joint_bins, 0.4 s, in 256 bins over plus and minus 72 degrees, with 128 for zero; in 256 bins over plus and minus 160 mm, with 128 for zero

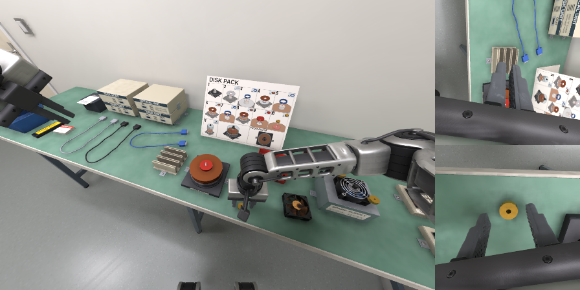R joints 71 32 -104 115 -115 76 -88, 324 -87 37, 0 0 -100, 7 100 0, 48. L joints 110 86 -85 126 87 -87 -75, 399 351 344, 48 0 -88, 80 -42 44, 6. Torso joints 461. Base. Head 0 46. Camera 121 0 534, 70 0 -72, 0 -100 0

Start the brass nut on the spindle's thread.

125 127 126 124 125 125 128 112 128 128 128 128 128 128 128 19 128 128 128 128 128 128
